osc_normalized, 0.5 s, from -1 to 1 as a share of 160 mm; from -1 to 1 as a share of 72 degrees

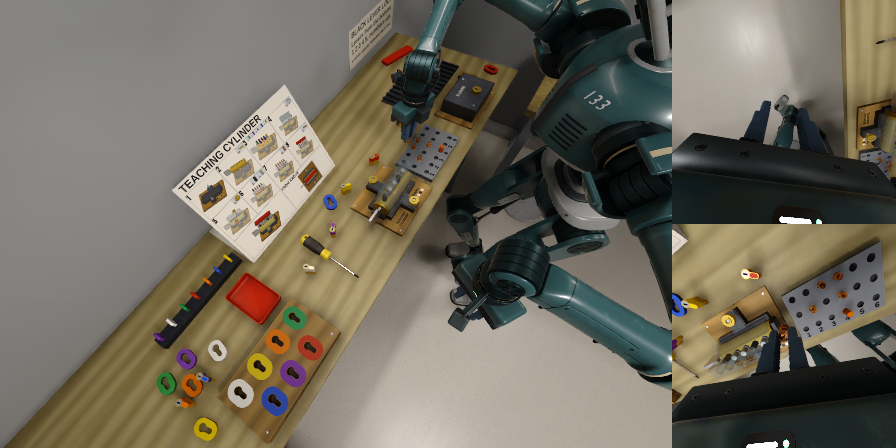R 441 -69 162, 0 1 -100, -71 -70 0, 12. L 351 421 216, 0 0 -100, 50 -86 0, 36. Base. Camera 556 572 823, 9 -46 -88, -100 -7 -7

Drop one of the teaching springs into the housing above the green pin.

[0.222, 0.648, 0.029, -0.004, 0.001, 0.004, 0.99, 0.000, 0.000, 0.000, 0.000, 0.000, 0.000, 0.34, 0.000, 0.000, 0.000]
